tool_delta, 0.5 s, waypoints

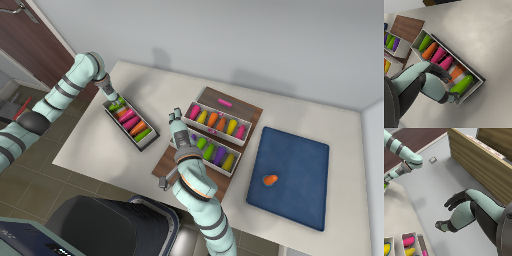R -58 452 223, -5 76 64, -25 -63 73, 38, tips 13 14 104, 18 64 105, 3 65 105. L -397 651 463, -34 86 38, -58 -51 64, 33, tips 13 -16 104, 18 -62 105, 4 -62 105. Base. Camera 760, -4 91 42, 100 5 0

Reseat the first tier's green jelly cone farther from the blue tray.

R500500500500500500501t500499500i500499500m500500500 L499503515490502500500t500500500i500501500m500500500 B500500500
